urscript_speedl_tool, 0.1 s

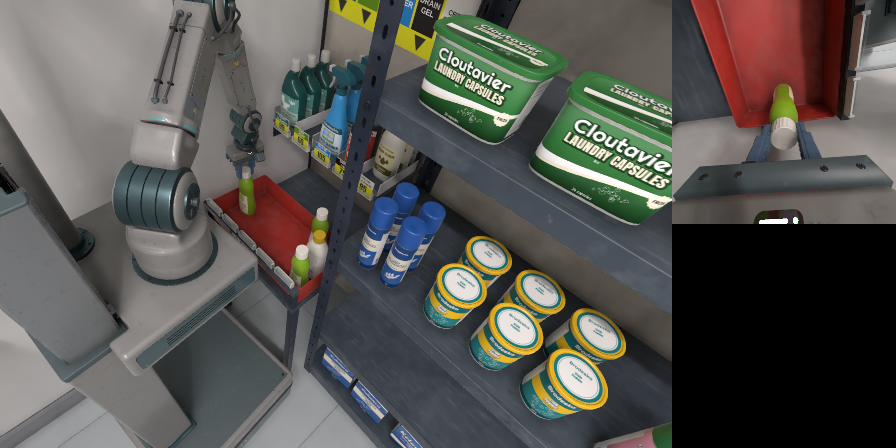R -189 811 906, -7 99 8, -73 0 -68, 34. Base. Camera 1000, 11 75 66, 99 -14 0

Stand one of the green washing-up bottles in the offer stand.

speedl(in_tool([-0.009, 0.000, -0.079, 0.00, 0.00, 0.00]), a=5)
rq_move(255)
set_base([0.000, 0.000, 0.00])
